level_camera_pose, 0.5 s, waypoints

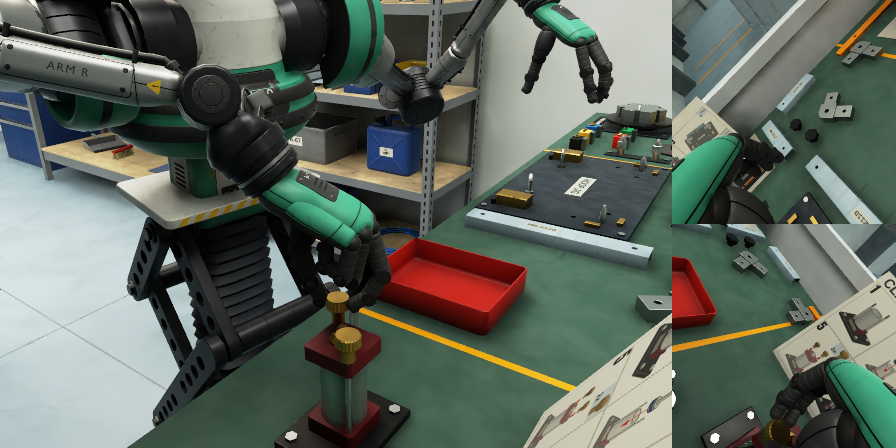R -4 287 486, 0 100 0, 99 0 -10, 18, tips 16 30 124, 23 63 125, 6 64 125, -10 41 57, -22 41 52. L 363 177 935, 1 100 0, -66 1 75, 96, tips 15 12 123, 21 -106 124, 4 -106 125, -12 -107 122, -28 -104 102. Base. Camera 435, -1 40 92, 100 2 0
R499572371500600500599500490018t500500500i500500500m500500500r500500500l500500500 L591544484501600500434501575096t500500500i500500500m500500500r500500500l500500500 B500500500

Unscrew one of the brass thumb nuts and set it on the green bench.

R499571371500600500572500570003t500510497i499497500m500496499r499501499l500501499
